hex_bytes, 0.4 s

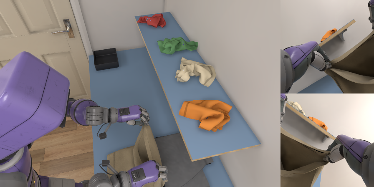R 54 683 212, 59 79 19, 75 -62 24, 0, tips 15 37 125, 22 50 126, 5 52 127, -12 47 122. L 6 683 414, 61 79 10, -78 62 -13, 0, tips 16 -36 124, 21 -48 125, 5 -48 126, -13 -47 121. Base. Camera 1700, -2 76 65, 100 3 0

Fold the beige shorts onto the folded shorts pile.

7FA804820800800800FFF8008008008008008008008008008008008008047FC822800800800FFF800800800800800800800800800800800800800800800
